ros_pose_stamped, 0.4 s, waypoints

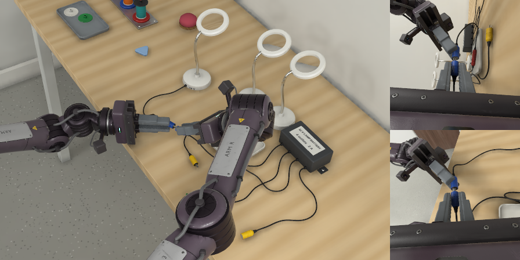R 701 -140 84, 8 84 -53, 91 -28 -31, 13. L 705 -89 75, 29 -96 4, 4 -3 -100, 13. Camera -186 -461 1106, 64 21 -74, 36 -93 4
right_pose: {position: {x: 0.7011, y: -0.1403, z: 0.0842}, orientation: {x: -0.745, y: -0.458, z: -0.289, w: 0.388}}
right_gripper: {position: 0.0128}
left_pose: {position: {x: 0.7047, y: -0.0886, z: 0.0751}, orientation: {x: -0.092, y: 0.687, z: -0.711, w: 0.118}}
left_gripper: {position: 0.0125}

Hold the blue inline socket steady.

right_pose: {position: {x: 0.7012, y: -0.1403, z: 0.0842}, orientation: {x: -0.745, y: -0.458, z: -0.289, w: 0.388}}
right_gripper: {position: 0.0000}
left_pose: {position: {x: 0.7030, y: -0.0941, z: 0.0745}, orientation: {x: -0.092, y: 0.687, z: -0.711, w: 0.117}}
left_gripper: {position: 0.0003}
